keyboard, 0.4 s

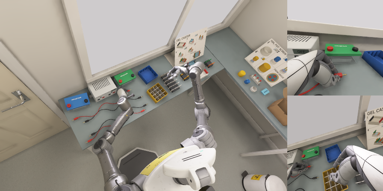R 390 1004 641, -59 70 -40, -13 41 90, 10, tips 15 32 134, 16 69 135, 7 47 80, -11 43 72. L 86 1225 598, 47 77 44, 68 0 -73, 0, tips 17 -38 133, 17 -61 135, 7 -47 75, -11 -44 66. Base. Camera 2029, 17 89 42, 98 -18 0

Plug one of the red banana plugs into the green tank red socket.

L> d2 r50 s7 i2 e8 j10 thumb -1 -1 0 index 0 1 -1 middle 0 0 -4 ring 0 -2 -5
